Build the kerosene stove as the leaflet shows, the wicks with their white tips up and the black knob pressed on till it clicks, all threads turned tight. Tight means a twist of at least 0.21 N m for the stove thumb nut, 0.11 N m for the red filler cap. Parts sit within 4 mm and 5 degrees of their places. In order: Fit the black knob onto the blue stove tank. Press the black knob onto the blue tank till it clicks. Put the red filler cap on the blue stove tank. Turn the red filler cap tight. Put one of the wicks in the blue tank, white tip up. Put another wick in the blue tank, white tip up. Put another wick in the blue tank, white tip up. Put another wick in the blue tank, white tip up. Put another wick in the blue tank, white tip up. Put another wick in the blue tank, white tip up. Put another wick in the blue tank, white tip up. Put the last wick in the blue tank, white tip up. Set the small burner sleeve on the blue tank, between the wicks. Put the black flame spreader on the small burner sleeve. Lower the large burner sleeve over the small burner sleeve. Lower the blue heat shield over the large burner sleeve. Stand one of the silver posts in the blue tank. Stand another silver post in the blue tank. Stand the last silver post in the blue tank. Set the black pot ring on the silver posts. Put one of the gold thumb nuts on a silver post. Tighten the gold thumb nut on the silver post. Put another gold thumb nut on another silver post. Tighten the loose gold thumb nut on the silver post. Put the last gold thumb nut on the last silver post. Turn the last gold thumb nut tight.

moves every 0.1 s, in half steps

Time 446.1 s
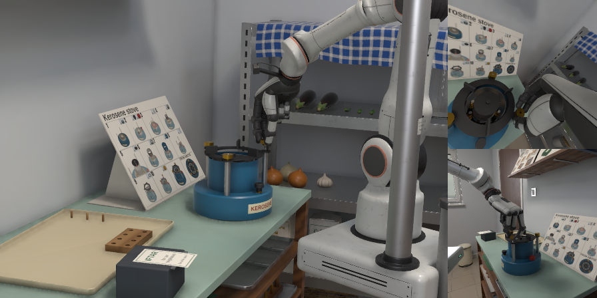C512 R533600756495600498469500595019t521546676i533586678m508587678r485561580l469559572e606502646

R502506499
R500506500
R500508500
R502510499
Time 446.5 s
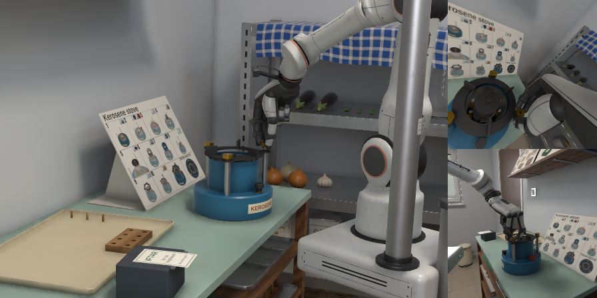C512 R533602756495600498469500595019t521546676i533586678m508587678r485561580l469559572e606502646

R503510501
R501508502
Rt500509497i500497499m500493497
R502498499i500499500m500495498
Ri500498500
hold
